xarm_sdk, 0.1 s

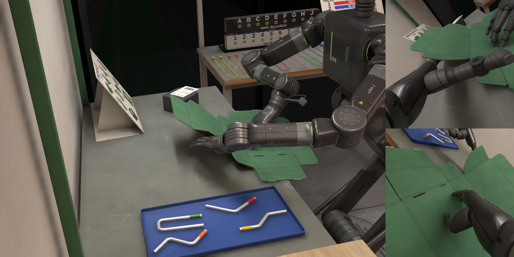R 364 32 858, 4 2 -100, 93 36 5, 70, tips 21 39 116, 22 120 118, 3 129 118, -14 121 116, -36 121 88. L 592 181 896, 8 -23 -97, -31 92 -25, 96, tips 122 -1 31, 27 -141 100, 4 -152 104, -17 -142 100, -36 -121 88. Base. Camera 890 1414 1646, -16 -88 -44, -98 21 -6
right.set_servo_cartesian([364.4, 32.3, 857.8, 177.3, -0.4, 111.1])
right.set_gripper_position(624)
right.move_thumb(21.2, 39.1, 116.0)
right.move_index(22.4, 119.8, 117.7)
right.move_middle(2.9, 129.4, 118.0)
right.move_ring(-14.2, 121.0, 116.0)
right.move_little(-36.4, 120.5, 88.4)
left.set_servo_cartesian([592.0, 180.6, 896.3, -165.8, -0.1, -161.2])
left.set_gripper_position(850)
left.move_thumb(121.9, -0.7, 31.4)
left.move_index(27.4, -140.9, 99.6)
left.move_middle(4.5, -151.8, 103.6)
left.move_ring(-17.1, -141.8, 100.5)
left.move_little(-36.3, -120.6, 88.3)
base.move(0.0, 0.0, 0.0)

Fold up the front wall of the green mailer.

right.set_servo_cartesian([365.4, 30.0, 846.3, 179.6, -0.1, 110.9])
right.set_gripper_position(615)
right.move_thumb(20.5, 39.3, 117.0)
right.move_index(22.4, 119.9, 117.8)
right.move_middle(3.5, 127.8, 119.8)
right.move_ring(-13.7, 121.1, 116.6)
right.move_little(-36.3, 120.7, 88.3)
left.set_servo_cartesian([593.0, 179.6, 899.9, -165.7, 0.0, -161.2])
left.move_thumb(122.0, -0.7, 31.9)
left.move_index(27.4, -143.9, 95.6)
left.move_middle(4.1, -151.9, 103.5)
left.move_ring(-17.2, -141.9, 100.2)
base.move(-0.3, -0.1, 0.0)
